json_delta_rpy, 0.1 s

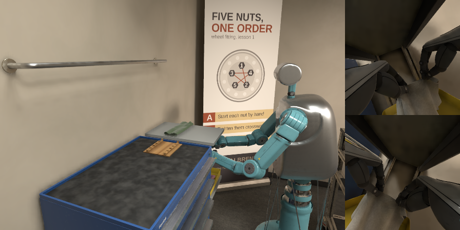R 680 -2 775, 51 43 -75, 82 0 57, 0, tips 12 48 122, 22 48 124, 3 55 126. L 680 70 775, 52 -42 -74, -82 0 -57, 0, tips 15 -42 124, 16 -55 126, 4 -51 125. Base. Camera 181 1424 1439, 40 -88 -24, -91 -42 -1

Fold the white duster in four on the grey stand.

{"right": {"position": {"x": 0.3, "y": -0.1, "z": -0.5}}}
